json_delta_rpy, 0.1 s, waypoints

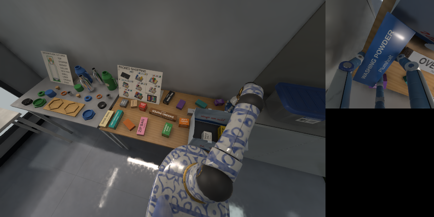R 641 -243 96, 0 0 -100, 3 100 0, 72, tips 0 -48 154, 36 22 153, -36 22 154. Base. Camera 10 169 846, 55 14 -83, 26 -97 0

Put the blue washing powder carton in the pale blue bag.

{"arm": {"position": {"x": -0.1, "y": -0.7, "z": 30.2}, "rotation": {"roll": -0.1, "pitch": 0.3, "yaw": 0.0}, "grip": 0.40, "thumb": {"thumb_x": 0.0, "thumb_y": 11.9, "thumb_z": -0.3}, "index": {"index_x": -4.2, "index_y": -8.4, "index_z": -0.8}, "middle": {"middle_x": 4.6, "middle_y": -8.8, "middle_z": -1.1}}, "base": {"forward": 0.3, "left": 0.6, "turn_left": 0.0}}
